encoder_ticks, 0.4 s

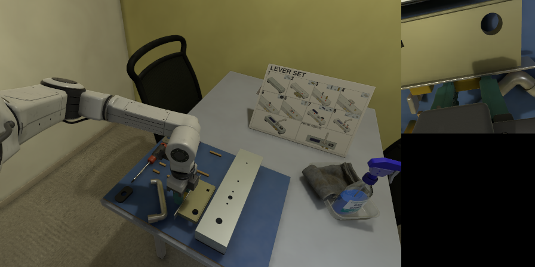R joints -13 68 108 110 -63 -82 17, 570 -265 804, 1 0 -100, -86 50 -1, 30. Torso joints 441. Base. Camera 165 -265 1415, 76 -8 -65, -5 -100 6
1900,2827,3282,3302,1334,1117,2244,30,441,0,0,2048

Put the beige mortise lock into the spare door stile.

1908,2823,3277,3301,1335,1118,2239,0,441,0,0,2048
